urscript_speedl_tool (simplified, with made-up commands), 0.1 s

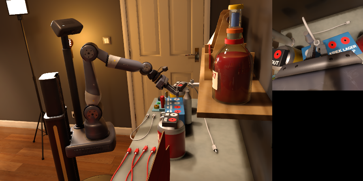R 192 511 1357, 74 65 -17, -22 -1 -98, 18. Base. Camera 733, -3 34 94, 100 8 0

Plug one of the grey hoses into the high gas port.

speedl(in_tool([0.001, -0.008, 0.014, 0.00, 0.00, 0.00]), a=5)
rq_move(255)
set_base([0.000, 0.000, 0.00])
